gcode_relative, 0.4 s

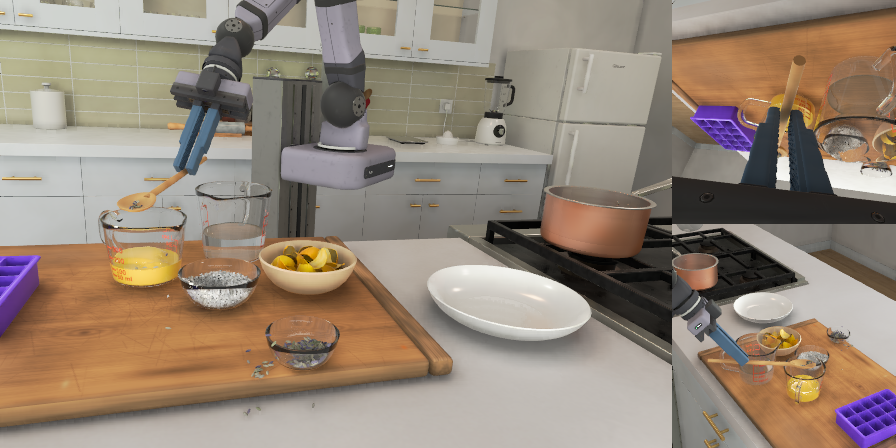R 30 -482 155, 15 -62 -77, 92 36 -12, 10. Camera 630 -1089 303, -44 85 -27, 88 48 6

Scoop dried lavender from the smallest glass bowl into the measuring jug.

G91 G1 X-6.7 Y-9.9 Z17.3 A3.3 B12.5 C7.2 S0.0
